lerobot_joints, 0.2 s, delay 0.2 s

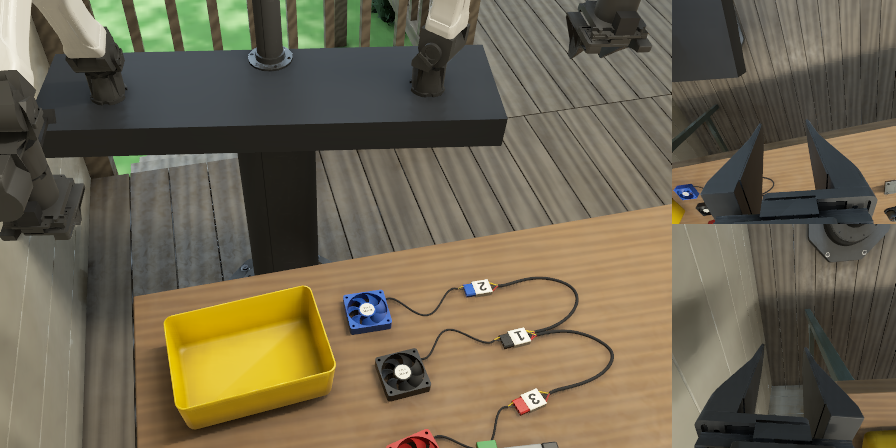R joints 0 28 92 61 91 0, 398 -303 59, -1 -2 -100, 0 100 -2, 43. L joints -53 4 91 85 89 -51, 191 525 197, 0 -1 -100, -2 100 -1, 47. Camera 1116 80 808, -68 3 -74, 4 100 0
{"right_j1.pos": 0.2, "right_j2.pos": 27.8, "right_j3.pos": 92.2, "right_j4.pos": 60.8, "right_j5.pos": 91.3, "right_j6.pos": 0.1, "right_grip.pos": 57, "left_j1.pos": -52.5, "left_j2.pos": 4.2, "left_j3.pos": 91.0, "left_j4.pos": 85.3, "left_j5.pos": 89.5, "left_j6.pos": -51.2, "left_grip.pos": 63}

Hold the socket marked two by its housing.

{"right_j1.pos": 6.3, "right_j2.pos": 24.3, "right_j3.pos": 95.5, "right_j4.pos": 56.7, "right_j5.pos": 89.6, "right_j6.pos": -0.3, "right_grip.pos": 57, "left_j1.pos": -48.4, "left_j2.pos": 8.7, "left_j3.pos": 89.0, "left_j4.pos": 85.6, "left_j5.pos": 87.8, "left_j6.pos": -41.4, "left_grip.pos": 63}
